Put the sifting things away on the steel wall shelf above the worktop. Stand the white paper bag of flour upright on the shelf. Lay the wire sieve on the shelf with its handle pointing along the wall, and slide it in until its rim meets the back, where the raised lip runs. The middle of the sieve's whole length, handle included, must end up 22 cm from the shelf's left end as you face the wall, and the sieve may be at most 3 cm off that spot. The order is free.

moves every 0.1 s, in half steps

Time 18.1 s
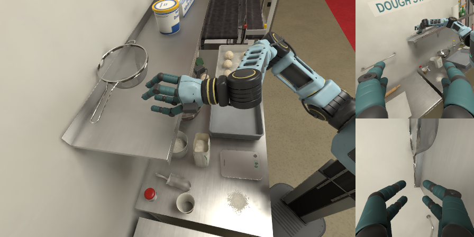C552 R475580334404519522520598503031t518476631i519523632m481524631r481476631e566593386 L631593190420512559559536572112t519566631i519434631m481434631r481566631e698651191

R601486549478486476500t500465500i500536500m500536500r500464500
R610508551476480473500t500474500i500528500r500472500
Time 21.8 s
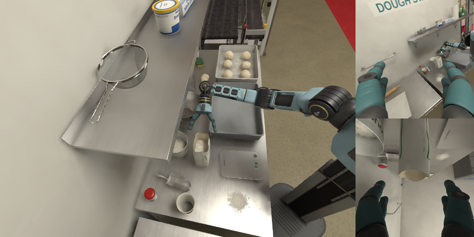C552 R508702386483550415598500480111t518434631i519566632m481566631r481434631e587672401 L631593190420512559559536572112t519566631i519434631m481434631r481566631e698651191

hold
hold
hold
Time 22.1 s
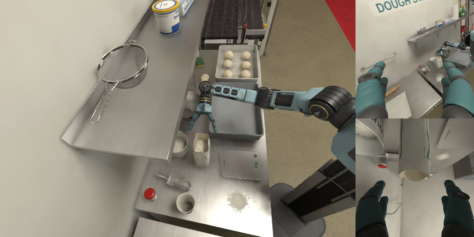C552 R508702386483550415598500480111t518434631i519566632m481566631r481434631e587672401 L632593190420512559559536572112t519566631i519434631m481434631r481566631e698651191

R501518491500502500500t500505500i500495500m500495500r500505500
R501540480500506500500
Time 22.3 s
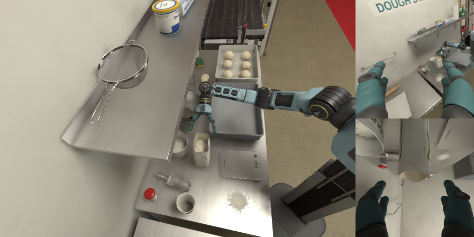C552 R508702386482550415598500480111t518435631i519565632m481565631r481435631e587672401 L631593190420512559559536572112t519566631i519434631m481434631r481566631e698651191

R500558472500508500500t500505500m500495500
R499566470500508500500t500505500i500497499m500495500r500504500
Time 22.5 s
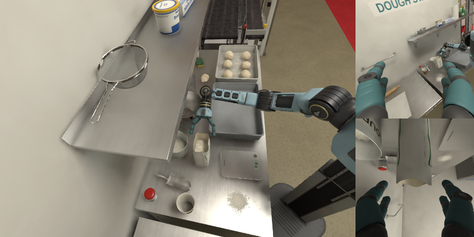C552 R507708383480550416597500477105t518440631i519561632m481561631r481439631e588675399 L631593190420512559559536572112t519566631i519434631m481434631r481566631e698651191

R498568473i500497500m500496500r500504500
R498568477500504500500i500496500
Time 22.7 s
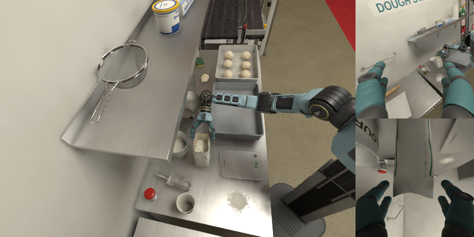C552 R507713381479550416597500476101t518442631i519560631m481558631r481441632e588677397 L632593190420512559559536572112t519566631i519434631m481434631r481566631e698651191

R498558484t500503501i500496501m500496501r500504501
R499548487t500508501i500488502m500488502r500511502
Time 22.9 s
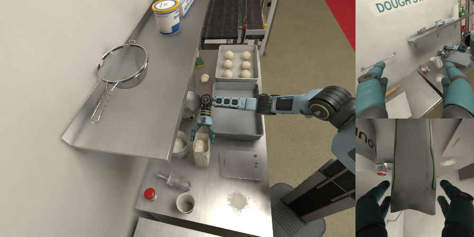C552 R507720379479550416597500475096t518444632i519557632m481556632r481444632e588678396 L631593190420512559559536572112t519566631i519434631m481434631r481566631e698651191

R502530493t500502500i500498500m500497500r500502500
Rt500497499i500502499m500503499r500497499
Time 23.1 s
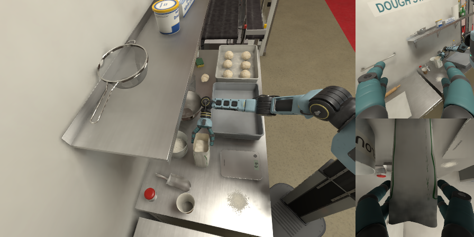C552 R506722378479550416597500475088t518448632i519552633m481551633r481448633e587678395 L631593190420512559559536572112t519566631i519434631m481434631r481566631e698651191

hold
Ri500503499
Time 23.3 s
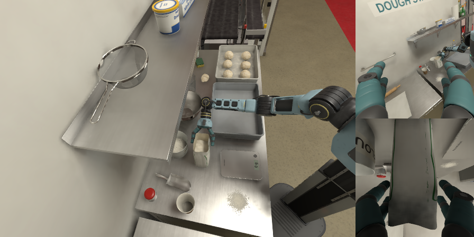C552 R507723378478550416597500475096t518443631i519556632m481556631r481444632e587678395 L632593190420512559559536572112t519566631i519434631m481434631r481566631e698651191

hold
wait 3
R501498504
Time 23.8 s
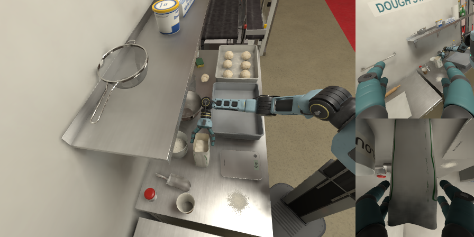C552 R507723378478550416597500475098t518443631i519557631m481557631r481443631e587678395 L631593190420512559559536572112t519566631i519434631m481434631r481566631e698651191

hold
hold
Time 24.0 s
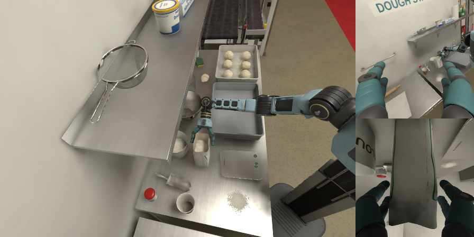C552 R507723378478550416597500475098t518443631i519557631m481557631r481443631e587678395 L632593190420512559559536572112t519566631i519434631m481434631r481566631e698651191

hold
Rt500505500i500496500m500495500r500504500
hold
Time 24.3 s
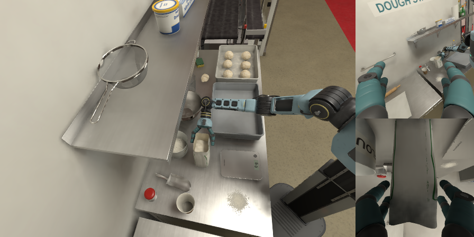C552 R507723378478550416597500475096t518444631i519556631m481556631r481443631e587678395 L632593190420512559559536572112t519566631i519434631m481434631r481566631e698651191

Rt500505500i500496500
Rt500505500i500496500m500496500r500504500
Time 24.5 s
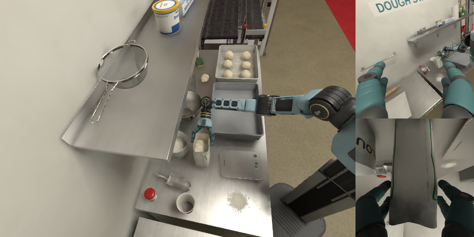C552 R507723378478550416597500475089t518448631i519554631m481553631r481446631e587678395 L632593190420512559559536572112t519566631i519434631m481434631r481566631e698651191

Rt500505500i500496500m500495500r500504500
Rt500505500i500496500
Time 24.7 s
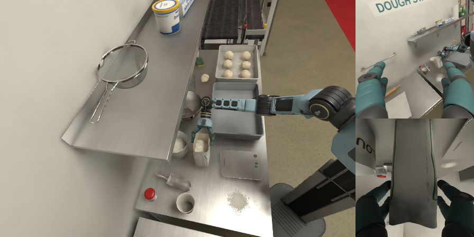C552 R507723378478550416597500475086t518450631i519552631m481551631r481448631e587678395 L632593190420512559559536572112t519566631i519434631m481434631r481566631e698651191

Rt500502500i500496500m500495500r500504500
Rt501500500i500496500m500495500r500504500
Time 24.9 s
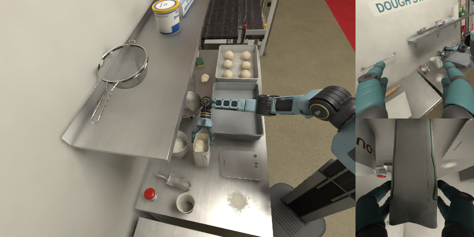C552 R506723378478550416597500475081t518452631i519549631m481548631r481450631e587678395 L631593190420512559559536572112t519566631i519434631m481434631r481566631e698651191

Rt500499500i500495500m500495500r500504500
Rm500501500r500504500
Ri500495500m500501500r500499500
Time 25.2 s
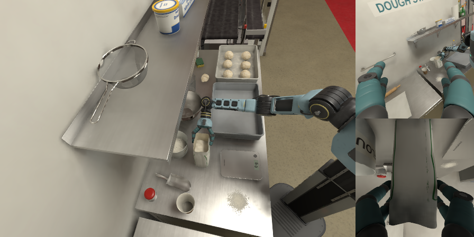C552 R507723378478550416597500475079t518451631i519546631m481547631r481451631e587678395 L632593190420512559559536572112t519566631i519434631m481434631r481566631e698651191

Rt500505500i500494500m500494500r500505500
Rt500514500i500481499m500479499r500520499
Rt500523499i500468496m500466496r500533497
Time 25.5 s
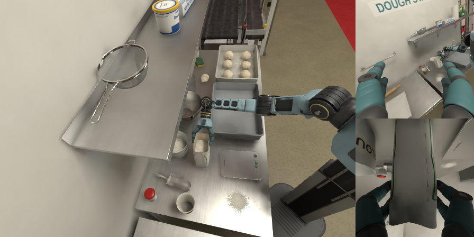C552 R507723378478550416597500475074t518453631i519544631m481544631r481454631e587678395 L631593190420512559559536572112t519566631i519434631m481434631r481566631e698651191

R503496501t500524499i500464494m500464494r500536495
R503484501t500523498
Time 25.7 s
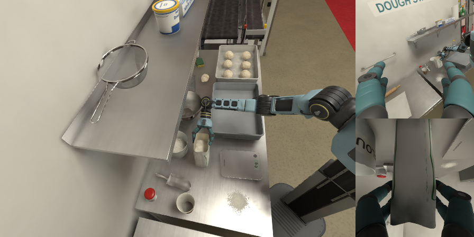C552 R507723378478550416597500475070t518455631i519542631m481542631r481456632e587678395 L631593190420512559559536572112t519566631i519434631m481434631r481566631e698651191

R503470501
R502448499e513502506
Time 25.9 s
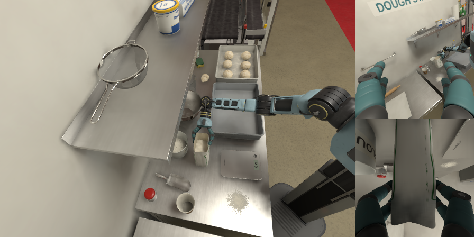C552 R506721378479551417597499475070t519456631i519542631m481542632r481456632e588678395 L631593190420512559559536572112t519566631i519434631m481434631r481566631e698651191

R504430500
R506422500
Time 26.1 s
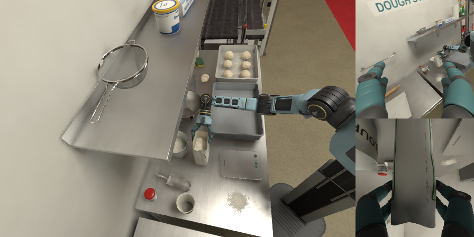C552 R506716379479551417597500475070t519456631i519542631m481542632r481456632e589678396 L631593191420512559559536572112t519566631i519434631m481434631r481566631e698651191

R509418501
R507438502
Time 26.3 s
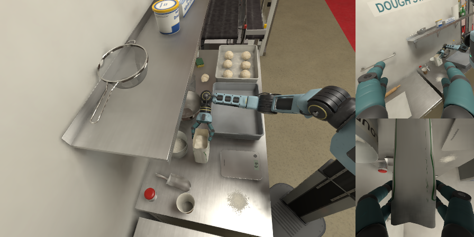C552 R506710379478552417597500475070t519456631i519542631m481542632r481456632e590678397 L631593190420512559559536572112t519566631i519434631m481434631r481566631e698651191

hold
hold
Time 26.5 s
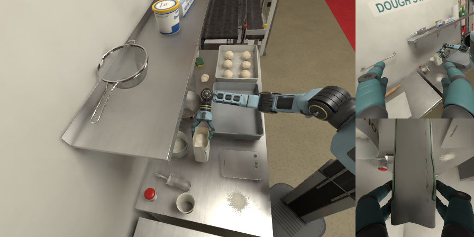C552 R506708379479551417597500475070t519456631i519542631m481542632r481456632e591677398 L631593190420512559559536572112t519566631i519434631m481434631r481566631e698651191

hold
hold
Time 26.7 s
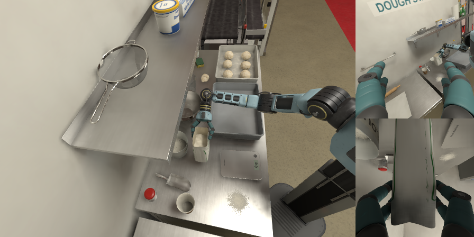C552 R506708379479551417597500475070t519456631i519542631m481542632r481456632e591677398 L631593190420512559559536572112t519566631i519434631m481434631r481566631e698651191

R510466494
R515438488
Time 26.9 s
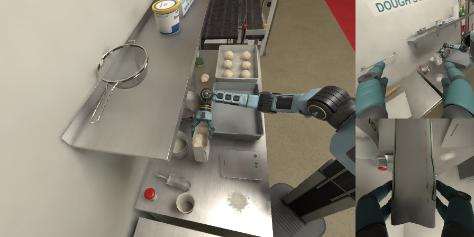C552 R506706378479551417597500475070t519456631i519542631m481542632r481456632e591677398 L631593191420512559559536572112t519566631i519434631m481434631r481566631e698651191

R520406479496502501500
R521384472e517502504
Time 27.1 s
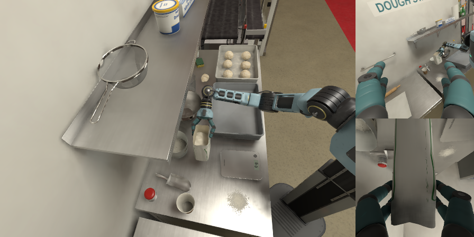C552 R508698377478551417597500474070t519456631i519542631m481542632r481456632e593677399 L631593190420512559559536572112t519566631i519434631m481434631r481566631e698651191

R524370467496504501500
R524360463496506501500
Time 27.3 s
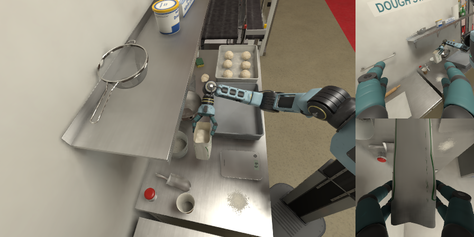C552 R509687374477551417596500473070t519456631i519542631m481542632r481456632e594677400 L631593190420512559559536572112t519566631i519434631m481434631r481566631e698651191

R526358462496508501500
R525356460494510502500
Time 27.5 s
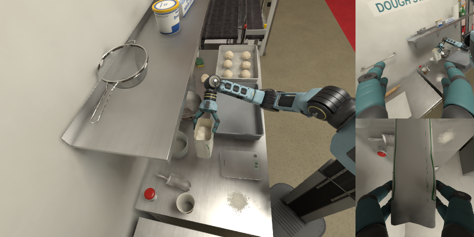C552 R511676370474551418595500470070t519456631i519542631m481542632r481456632e595677401 L631593190420512559559536572112t519566631i519434631m481434631r481566631e698651191

R525358460494512502500
R526358457494514502500
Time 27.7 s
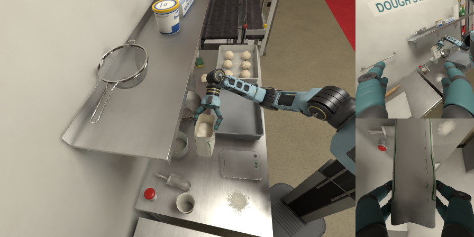C552 R512664367471551419594500466070t519456631i519542631m481542632r481456632e594675402 L631593190420512559559536572112t519566631i519434631m481434631r481566631e698651191

R526360457496516501500
R526360457496516501500
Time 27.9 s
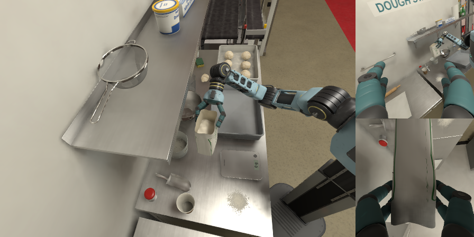C552 R514653363467551421592500461070t519456631i519542631m481542632r481456632e593673403 L631593190420512559559536572112t519566631i519434631m481434631r481566631e698651191

R526360457496518501500
R525360460495520504500
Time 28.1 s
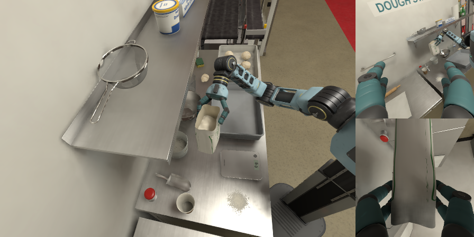C552 R515641359463551422590500456070t519456631i519542631m481542632r481456632e590669405 L631593190420512559559536572112t519566631i519434631m481434631r481566631e698651191

R526358462495522504500
R526358462497524503500
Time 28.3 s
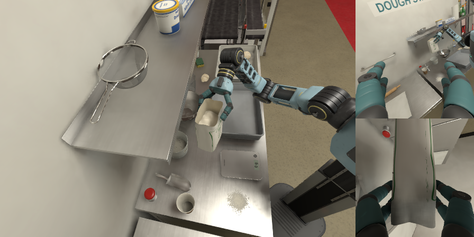C552 R517630356457550425587500450070t519456631i519542631m481542632r481456632e587665406 L631593190420512559559536572112t519566631i519434631m481434631r481566631e698651191

R527358464496524501500
R527358464496526501500
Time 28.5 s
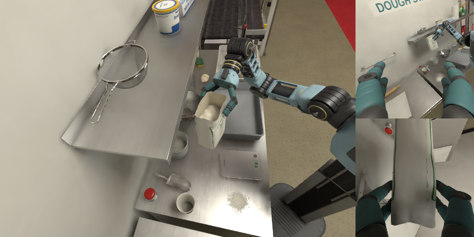C552 R518618353451551429583500444070t519456631i519542631m481542632r481456632e583657408 L631593190420512559559536572112t519566631i519434631m481434631r481566631e698651191

R525356465495528504500
R523356465495530504500
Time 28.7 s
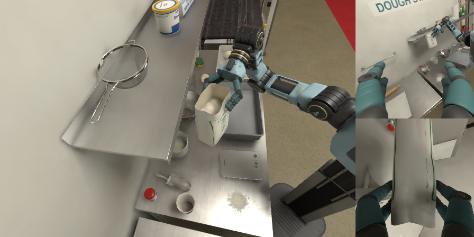C552 R520606350445550433577500437070t519456631i519542631m481542632r481456632e579648410 L631593190420512559559536572112t519566631i519434631m481434631r481566631e698651191

R518356465497530503500
R515356466497532503500
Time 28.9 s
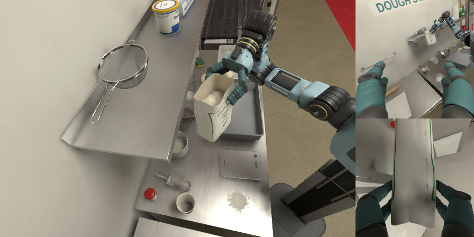C552 R520595347440550438571500430070t519456631i519542631m481542632r481456632e576637410 L631593190420512559559536572112t519566631i519434631m481434631r481566631e698651191

R508356467497534503500
R501356465498536505500
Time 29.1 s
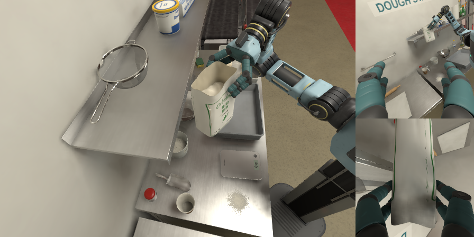C552 R520583344434551445564500423070t519456631i519542631m481542632r481456632e575624410 L631593190420512559559536572112t519566631i519434631m481434631r481566631e698651191

R488358464498540505500
R471364464498542505500
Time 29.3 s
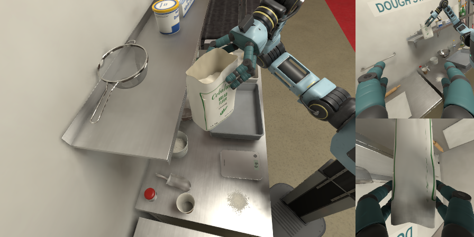C552 R518571342427551453554500416070t519456631i519542631m481542632r481456632e576610407 L631593190420512559559536572112t519566631i519434631m481434631r481566631e698651191

R444380466498546505500e505378431
R419398469498546507500e498394419
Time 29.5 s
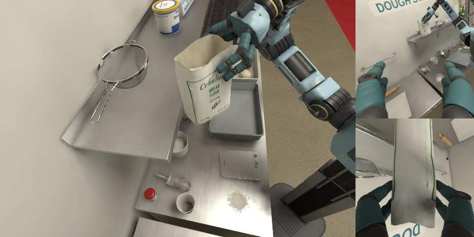C552 R513561339422550463542500409070t519456631i519542631m481542632r481456632e577598401 L631593190420512559559536573112t519566631i519434631m481434631r481566631e698651191

R395426474498544507500e492416413
R379448481498540507500
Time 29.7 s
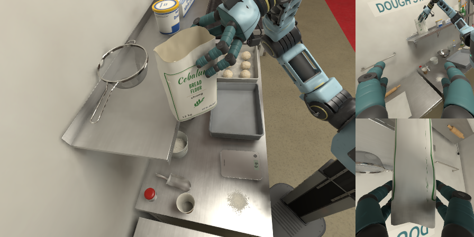C552 R505556337418550471533500406070t519456631i519542631m481542632r481456632e576589393 L631593190420512559559536573112t519566631i519434631m481434631r481566631e698651191

R372470490498534507500
R373484498500528506500
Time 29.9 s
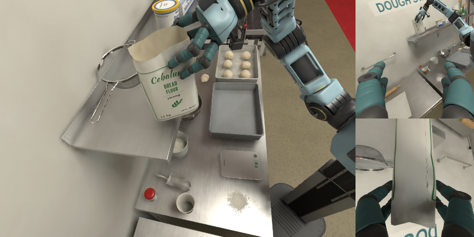C552 R490554335415550482521499402070t519456631i519542631m481542632r481456632e575584384 L631593190420512559559536573112t519566631i519434631m481434631r481566631e698651191

R384500507500522506500
R402512513500516506500
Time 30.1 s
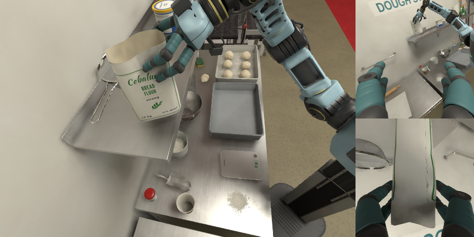C552 R480555336414550487515500401070t519456631i519542631m481542632r481456632e572581377 L631593190420512559559536573112t519566631i519434631m481434631r481566631e698651191

R432528514500510504500
R459538512
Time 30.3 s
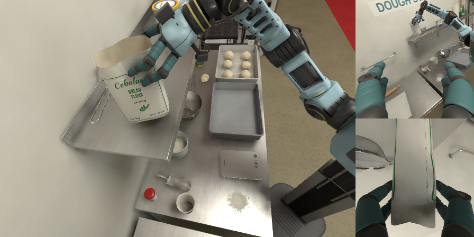C552 R473558337414549490512500401070t519456631i519542631m481542632r481456632e570582373 L631593190420512559559536573112t519566631i519434631m481434631r481566631e698651191

R486540508
R500534506
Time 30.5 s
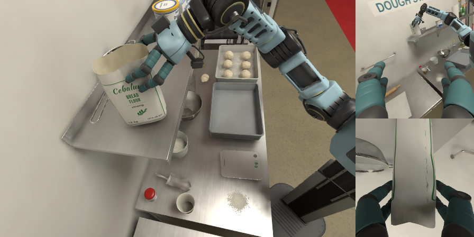C552 R471561337414549490511500401070t519456631i519542631m481542632r481456632e569584374 L631593190420512559559536572112t519566631i519434631m481434631r481566631e698651191

R508526503
R510518503e491520521
